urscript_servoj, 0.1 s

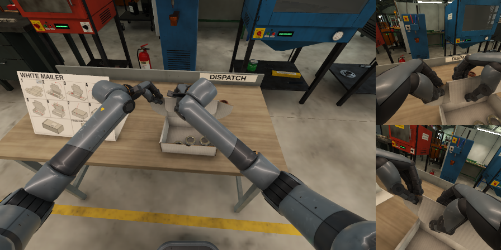R joints 34 12 -38 94 11 -66 56, 642 50 990, 11 38 -92, 99 3 14, 33, tips 17 20 124, 26 70 124, 6 70 124, -15 70 121. L joints 23 36 -23 105 44 -52 46, 649 118 1005, 10 -59 -80, -99 1 -14, 0, tips 17 -38 123, 24 -51 125, 6 -53 124, -13 -52 121. Torso joints 713. Base. Head 0 50. Camera 126 0 1464, 64 0 -77, 0 -100 0
servoj([0.5944, 0.2156, -0.6552, 1.6447, 0.1934, -1.1453, 0.9845]) # right
rq_move(168) # right
set_thumb([0.017, 0.020, 0.124]) # right
set_index([0.026, 0.070, 0.124]) # right
set_middle([0.006, 0.070, 0.124]) # right
set_ring([-0.015, 0.070, 0.121]) # right
servoj([0.4049, 0.6362, -0.4023, 1.8339, 0.7705, -0.9058, 0.7967]) # left
rq_move(255) # left
set_thumb([0.017, -0.038, 0.123]) # left
set_index([0.024, -0.051, 0.125]) # left
set_middle([0.006, -0.053, 0.124]) # left
set_ring([-0.013, -0.052, 0.121]) # left
set_torso([0.713])
set_base([0.000, 0.000, 0.0000])
set_head([0.0017, 0.8723])

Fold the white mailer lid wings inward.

servoj([0.5850, 0.2178, -0.6575, 1.6823, 0.1920, -1.1700, 0.9835]) # right
rq_move(180) # right
set_thumb([0.017, 0.025, 0.124]) # right
set_index([0.025, 0.069, 0.125]) # right
servoj([0.4052, 0.6352, -0.4065, 1.8287, 0.7702, -0.9085, 0.7959]) # left
set_thumb([0.022, -0.066, 0.110]) # left
set_index([0.023, -0.034, 0.117]) # left
set_middle([0.006, -0.047, 0.121]) # left
set_ring([-0.013, -0.047, 0.119]) # left
set_base([0.000, 0.000, -0.0005])
